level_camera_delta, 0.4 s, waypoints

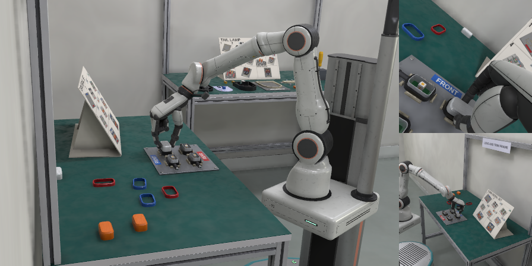R -103 609 1732, 0 100 1, -94 0 -34, 14, tips 22 42 177, 21 91 178, 10 64 89, -14 61 80, -31 60 73. Base. Camera 1459, 1 31 95, 100 -4 0

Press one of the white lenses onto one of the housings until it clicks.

R500504500500500500504t500497500i500503500m500500500r499500500l501500500 B500500500
